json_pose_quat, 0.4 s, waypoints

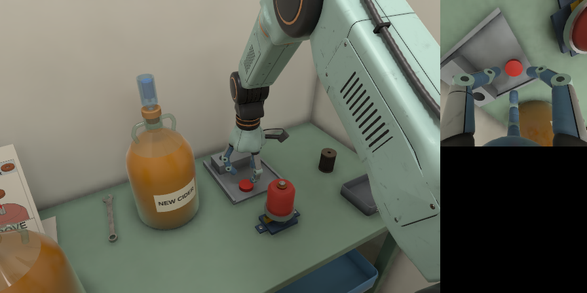R 543 -129 71, 1 0 -100, -44 90 0, 52, tips 0 -34 147, 29 17 147, -29 17 146. Base. Camera 1 236 622, 72 -38 -58, -49 -87 -3
{"arm": {"position": [0.543, -0.129, 0.071], "rotation": [0.005, -0.223, 0.975, -0.001], "gripper": 0.052, "thumb": [0.000, -0.034, 0.147], "index": [0.029, 0.017, 0.147], "middle": [-0.029, 0.017, 0.146]}, "base": [0.000, 0.000, 0.000]}

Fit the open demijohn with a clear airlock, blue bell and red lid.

{"arm": {"position": [0.542, -0.129, 0.026], "thumb": [0.000, -0.034, 0.146], "index": [0.030, 0.017, 0.147]}}
